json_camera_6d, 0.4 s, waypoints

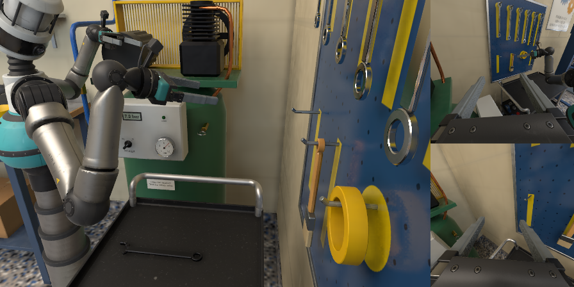R -29 -127 727, 79 2 61, 50 55 -67, 80. L -318 -371 1088, 77 36 -53, -62 21 -76, 80. Camera 1434, -1 -92 -40
{"right": {"position": [-0.029, -0.127, 0.727], "rotation": [0.349, -0.836, -0.424, 0.502, 0.548, -0.669], "gripper": 0.080}, "left": {"position": [-0.318, -0.371, 1.088], "rotation": [0.162, -0.910, -0.382, -0.618, 0.208, -0.758], "gripper": 0.080}}

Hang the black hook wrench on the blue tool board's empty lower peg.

{"right": {"position": [0.033, -0.073, 0.819], "rotation": [0.710, -0.620, -0.334, 0.336, 0.716, -0.612], "gripper": 0.080}, "left": {"position": [-0.318, -0.371, 1.088], "rotation": [0.162, -0.910, -0.382, -0.618, 0.208, -0.758], "gripper": 0.080}}
